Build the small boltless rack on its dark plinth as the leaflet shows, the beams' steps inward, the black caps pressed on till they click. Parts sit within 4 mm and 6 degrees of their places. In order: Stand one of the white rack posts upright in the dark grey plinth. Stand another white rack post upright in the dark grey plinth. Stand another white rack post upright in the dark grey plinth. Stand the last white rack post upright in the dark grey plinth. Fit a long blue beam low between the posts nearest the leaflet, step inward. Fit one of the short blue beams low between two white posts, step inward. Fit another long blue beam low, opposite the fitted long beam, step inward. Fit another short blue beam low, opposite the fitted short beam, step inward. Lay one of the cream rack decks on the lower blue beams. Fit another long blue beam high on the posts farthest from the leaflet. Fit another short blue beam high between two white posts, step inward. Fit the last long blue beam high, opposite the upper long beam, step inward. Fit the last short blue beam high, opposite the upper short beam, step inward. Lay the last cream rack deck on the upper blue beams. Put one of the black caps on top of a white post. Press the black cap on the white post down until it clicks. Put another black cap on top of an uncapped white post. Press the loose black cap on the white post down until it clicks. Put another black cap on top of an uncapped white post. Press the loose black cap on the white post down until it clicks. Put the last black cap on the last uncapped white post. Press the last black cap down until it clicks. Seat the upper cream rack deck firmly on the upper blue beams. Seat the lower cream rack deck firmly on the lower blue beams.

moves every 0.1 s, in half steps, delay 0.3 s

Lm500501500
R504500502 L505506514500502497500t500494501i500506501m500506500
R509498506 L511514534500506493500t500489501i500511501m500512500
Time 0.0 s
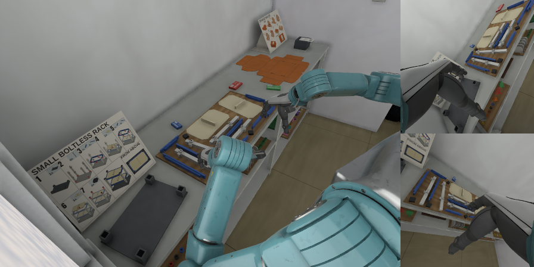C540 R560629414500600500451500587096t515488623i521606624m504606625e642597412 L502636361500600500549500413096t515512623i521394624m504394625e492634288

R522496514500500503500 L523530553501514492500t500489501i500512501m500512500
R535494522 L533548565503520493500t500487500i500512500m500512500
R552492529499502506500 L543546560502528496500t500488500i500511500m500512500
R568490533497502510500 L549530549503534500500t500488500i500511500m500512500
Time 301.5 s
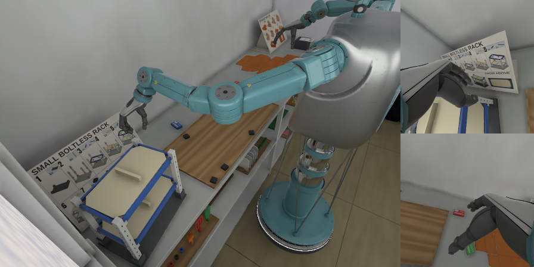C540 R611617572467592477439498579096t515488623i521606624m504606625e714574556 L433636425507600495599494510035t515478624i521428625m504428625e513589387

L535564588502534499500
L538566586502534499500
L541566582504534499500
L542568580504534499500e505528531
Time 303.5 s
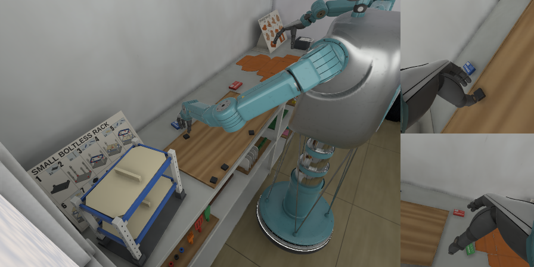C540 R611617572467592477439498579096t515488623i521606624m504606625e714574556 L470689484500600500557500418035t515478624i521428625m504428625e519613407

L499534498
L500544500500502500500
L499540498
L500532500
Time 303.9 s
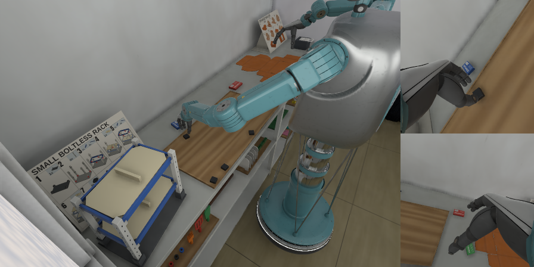C540 R611617572467592477439498579096t515488623i521606624m504606625e714574556 L470692484500600500556500417035t515478624i521428625m504428625e519615408

L500522500
L500514500
hold
hold
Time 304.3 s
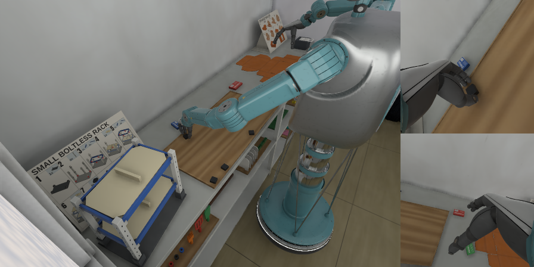C540 R611617572467592477439498579096t515488623i521606624m504606625e714574556 L470699483500600500556500417035t515478624i521428625m504428625e521617412

hold
hold
Lt500493500i500507500m500507500
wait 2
Lt500497500i500503500
Lt500495500i500503500m500503500
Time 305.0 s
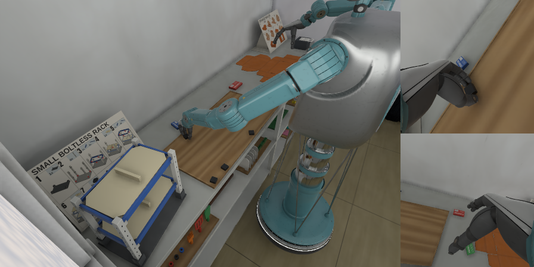C540 R611617572467592477439498579096t515488623i521606624m504606625e714574556 L470700483500600500556500417030t515476624i521431626m504431625e522618413

Lt500493499i500505499m500504500
Lt500491499i500506499m499505500
Lt500490498i500506498m499506499
L500502500t500488497i500507497
Lt500487496m501505497
hold
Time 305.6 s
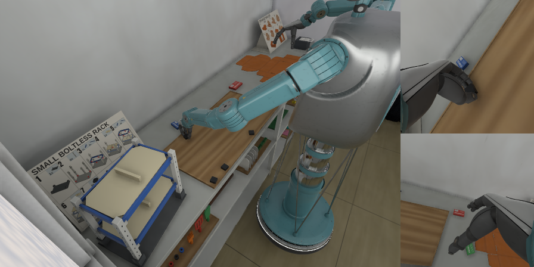C540 R611617572467592477439498579096t515488623i521606624m504606625e714574556 L470700484500600500556500417023t515473625i521435626m503435626e522618413

hold
hold
L499476498502500499500
L497452495502498499500
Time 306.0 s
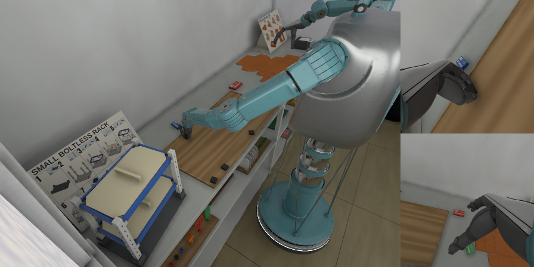C540 R611617572467592477439498579096t515488623i521606624m504606625e714574556 L470700483500600500556500417022t515472625i522435625m504435625e522618413

L488442484505492497500
L480446472509484491500
L464448452514478488500e486470449
L453448433514476488500e487466443
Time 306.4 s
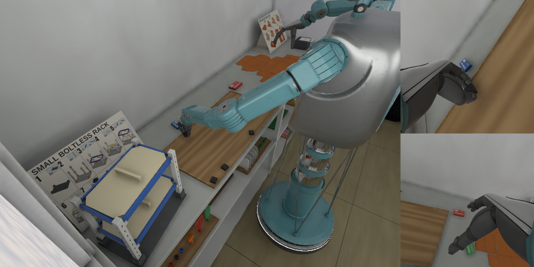C540 R611617572467592477439498579096t515488623i521606624m504606625e714574556 L469692482501600502558501418022t515472625i522435625m504435625e520615407

L450442423512476489500
L456436421510480490500
L459432418510482493500
L462430419507484495500
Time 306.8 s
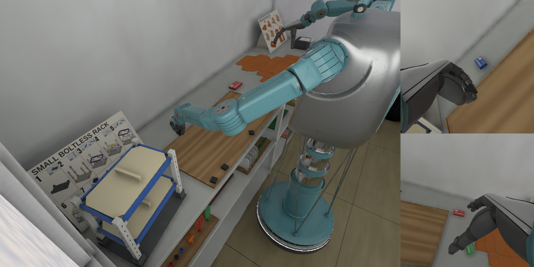C540 R611617572467592477439498579096t515488623i521606624m504606625e714574556 L461681470508599511571503429022t515472625i522435625m504435625e517608396

L461430420505486497500
L462430422506488498500
L462430422507488500500
L462430422506488501500
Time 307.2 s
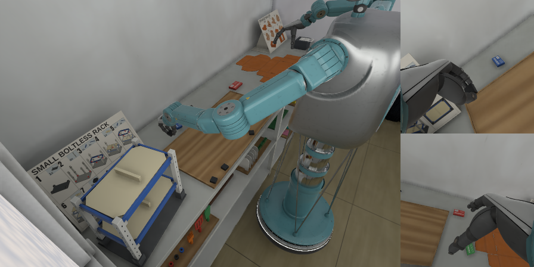C540 R611617572467592477439498579096t515488623i521606624m504606625e714574556 L453666453510598518579503438022t515472625i522435625m504435625e517600383

L460430423506488501500
L458430424504488502500
L458430424503488505500
L458428424502488506500
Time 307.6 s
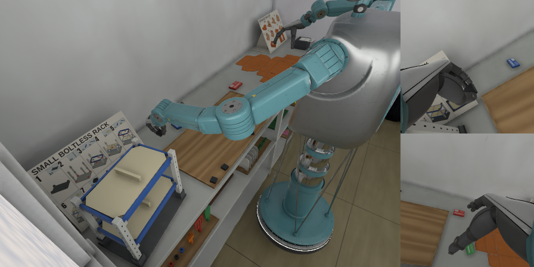C540 R611617572467592477439498579096t515488623i521606624m504606625e714574556 L444651437508597523584507446022t515472625i522435625m504435625e519592374

L460430423501490509500
L464434425500492510500
L473442431495494511500
L483454441490496510500
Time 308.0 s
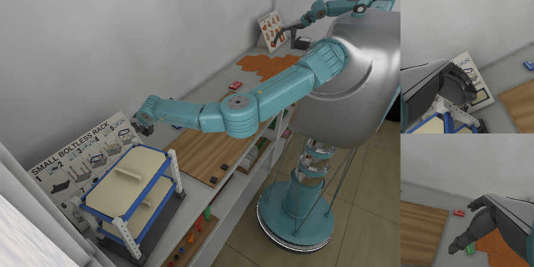C540 R611617572467592477439498579096t515488623i521606624m504606625e714574556 L436636421501597526588511453022t515472625i522435625m504435625e521585369

L492486461490498507500
L496512481495498503500
L498520494
L498512497
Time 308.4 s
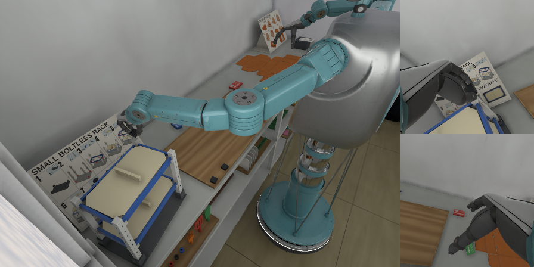C540 R611617572467592477439498579096t515488623i521606624m504606625e714574556 L431627409494598521588515455022t515472624i522435625m504435625e523581365

L499506498498500501500
hold
hold
hold
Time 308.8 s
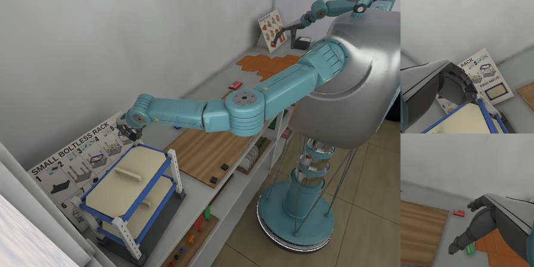C540 R611617572467592477439498579096t515488623i521606624m504606625e714574556 L431630408493598520588515455022t515472624i522435625m504435625e523581365

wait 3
L500504500499498498500
L501506502500496497500
L501506502
L500506500
hold
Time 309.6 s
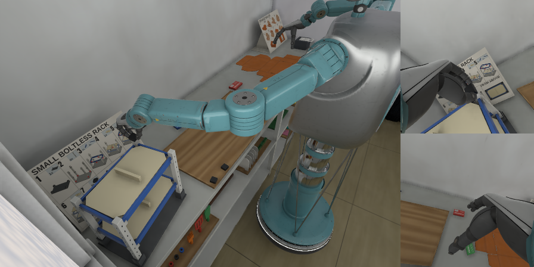C540 R611617572467592477439498579096t515488623i521606624m504606625e714574556 L431631408494598519589514456022t515472624i522435625m504435625e523581365

hold
L500502503
L501502504
hold
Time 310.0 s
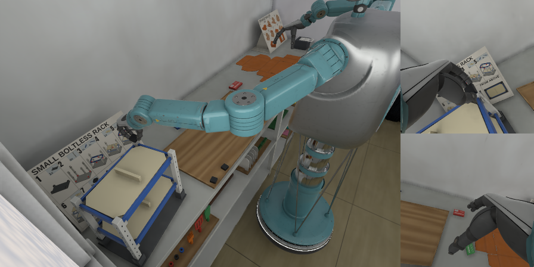C540 R611617572467592477439498579096t515488623i521606624m504606625e714574556 L431632408494598520589514457022t515472624i522435625m504435625e523582365

L500500503497500500500
L500502503490500497500
L498504504485500496500
L498506504481500494500
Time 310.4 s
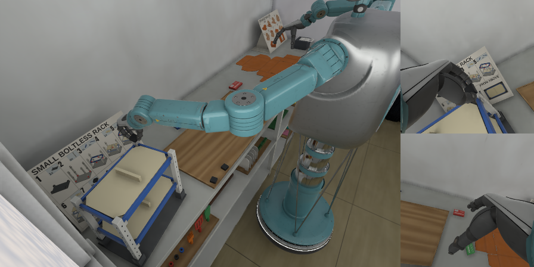C540 R611617572467592477439498579096t515488623i521606624m504606625e714574556 L431632408494598519589514457022t514472624i522435625m504435625e522582366

L498506504480500492500
L498506504483500493500
L498504504487500495500
L500502503492500499500
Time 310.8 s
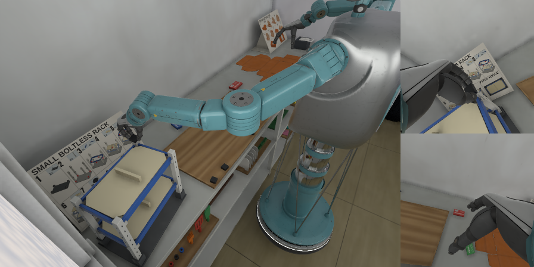C540 R611617572467592477439498579096t515488623i521606624m504606625e714574556 L431633409498600508589506456022t514472624i522435625m504435625e520584370

L501500502494500499500
hold
hold
hold
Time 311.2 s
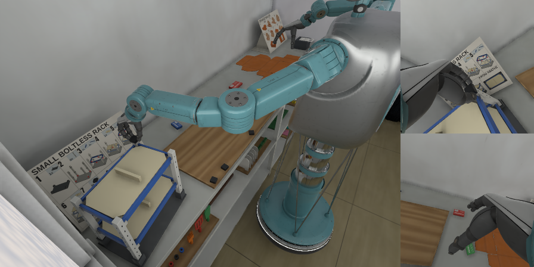C540 R611617572467592477439498579096t515488623i521606624m504606625e714574556 L431634409501600500590499456022t514472624i522435625m504435625e519585372

Lt501513500i500486500m500487500
Lt502519499i499488499m500486499
Lt504518498i499489498m501487498
Lt501511499i500494500m500494500
Lt499497500i500499501m500501501
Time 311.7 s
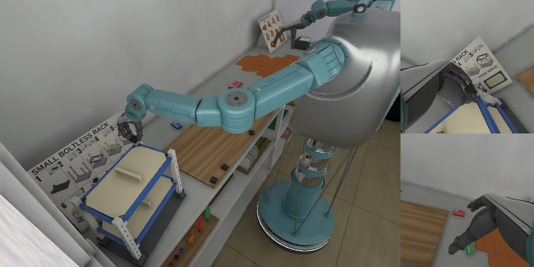C540 R611617572467592477439498579096t515488623i521606624m504606625e714574556 L431634409501600499590499456038t515480624i521427625m504427625e518585372

Lt498492501i500501502m499503501
Lt499491501i500503501m500504501
hold
hold
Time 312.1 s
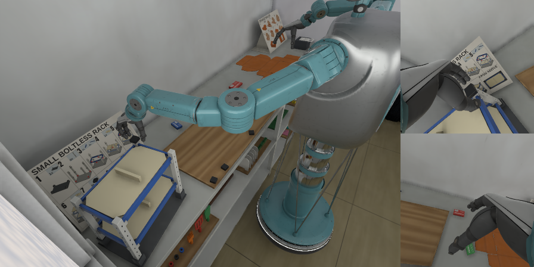C540 R611617572467592477439498579096t515488623i521606624m504606625e714574556 L431634409501600499590499456048t516486624i521423625m504423625e518585372

hold
hold
L500492500
L500486500
L503484498502500503500
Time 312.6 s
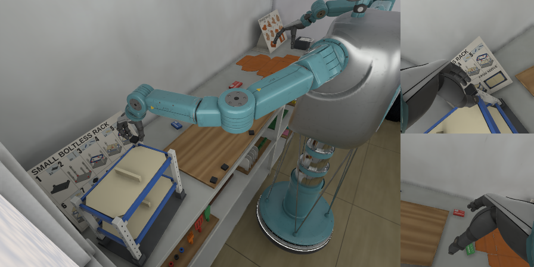C540 R611617572467592477439498579096t515488623i521606624m504606625e714574556 L431634409501600499590499456041t516481624i521425625m504425626e518585372

L508486494505500507500
L518492487505500511500
L524498485506500515500
L526502484509500516500
